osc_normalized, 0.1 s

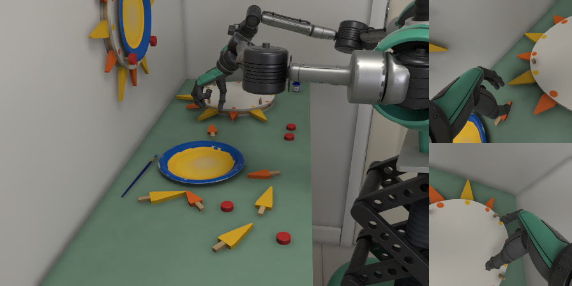R 690 -269 83, -15 2 -99, 97 -21 -15, 96, tips 15 -11 123, 24 103 125, 6 106 126, -10 40 66, -21 39 60. L 636 5 73, 0 0 -100, -99 -10 0, 43, tips 15 -17 125, 24 -76 125, 6 -76 125, -10 -40 66, -21 -39 59. Base. Camera 18 1131 603, 42 -78 -46, -89 -46 -3

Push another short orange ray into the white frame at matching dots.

[0.070, 0.041, -0.001, 0.016, 0.031, -0.083, -1.00, 0.000, 0.000, 0.000, 0.000, 0.000, 0.000, 0.000, 0.000, 0.000, 0.000, 0.000, 0.000, 0.000, 0.000, 0.000, -0.047, 0.076, -0.002, 0.004, 0.004, 0.101, 0.10, 0.000, 0.000, 0.000, 0.000, 0.000, 0.000, 0.000, 0.000, 0.000, 0.000, 0.000, 0.000, 0.000, 0.000, 0.000, 0.000, 0.000, 0.000]
